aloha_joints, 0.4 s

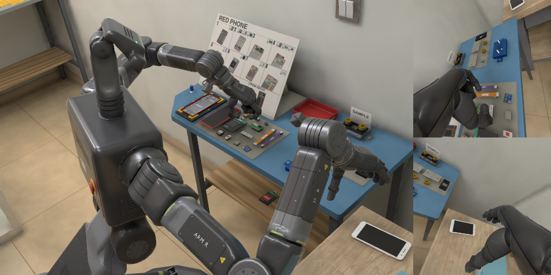R joints 51 78 -9 112 78 -94 23, 430 -426 247, 0 0 -100, 100 0 0, 96, tips 15 -12 123, 21 106 124, 4 106 125, -13 107 122, -28 104 102. L joints 90 51 -83 119 73 -61 26, 462 113 104, 0 1 -100, -72 70 1, 18, tips 17 -23 106, 17 -68 107, 6 -43 74, -10 -40 66, -21 -39 60. Torso joints 225. Base. Camera -128 -988 993, 30 74 -60, 88 -45 -12
[1.579, 0.896, -1.443, 2.069, 1.269, -1.058, 0.456, 0.19, 0.017, -0.023, 0.106, 0.017, -0.068, 0.107, 0.006, -0.043, 0.074, -0.010, -0.040, 0.066, -0.021, -0.039, 0.060, 0.894, 1.353, -0.161, 1.954, 1.366, -1.638, 0.410, 1.00, 0.015, -0.012, 0.123, 0.021, 0.106, 0.124, 0.004, 0.106, 0.125, -0.013, 0.107, 0.122, -0.028, 0.104, 0.102, 0.225, 0.000, 0.000, 0.000]

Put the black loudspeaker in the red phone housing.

[1.466, 1.097, -1.444, 2.047, 1.539, -0.919, -0.136, 0.17, 0.017, -0.025, 0.106, 0.017, -0.069, 0.107, 0.006, -0.043, 0.075, -0.010, -0.041, 0.066, -0.021, -0.039, 0.059, 0.895, 1.352, -0.161, 1.954, 1.366, -1.638, 0.410, 1.00, 0.015, -0.012, 0.123, 0.021, 0.106, 0.124, 0.004, 0.106, 0.125, -0.013, 0.107, 0.122, -0.028, 0.104, 0.102, 0.225, 0.000, 0.000, 0.000]
